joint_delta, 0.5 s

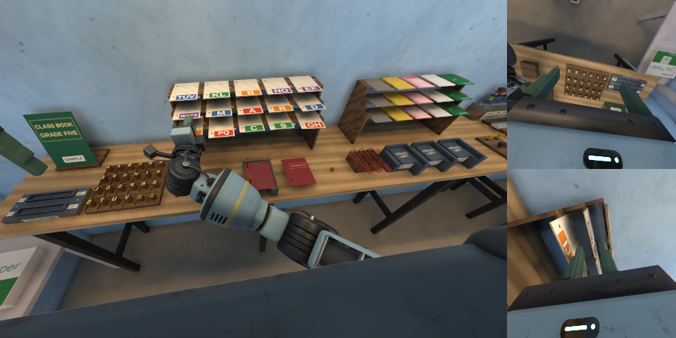R joints 63 -15 -55 76 -50 -64 156, 628 119 1066, 100 2 0, 0 1 100, 28. L joints 132 70 -83 114 -71 113 -132, 384 368 1172, 0 0 -100, 0 100 0, 110. Torso joints 459. Base. Head -8 49. Camera 158 -11 1372, 65 -9 -76, -14 -99 0

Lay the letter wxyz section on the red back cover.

R550484517401511549541500 L500500500500500500500500 B500500500 E500500
